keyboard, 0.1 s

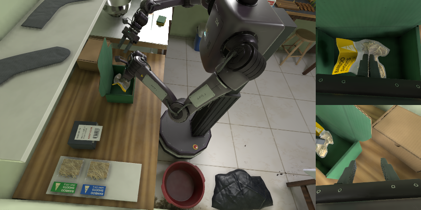R -158 686 838, -54 71 -45, -64 1 77, 55. L -143 743 629, -49 87 6, 12 0 99, 2. Base. Camera 824, 8 85 53, 100 -10 0

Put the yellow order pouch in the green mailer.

L> f13 w7 q1 l1
